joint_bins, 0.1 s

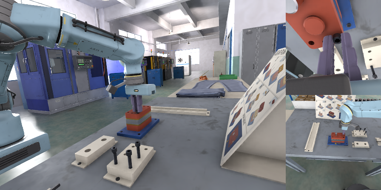R joints -75 -60 -108 90 -84 88 -42, 280 -515 96, 0 0 -100, -14 -99 0, 11. Torso joints 500. Camera -171 -785 237, 87 46 -18, 45 -89 -8

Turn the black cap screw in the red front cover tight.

127 129 127 128 130 126 166 0 128
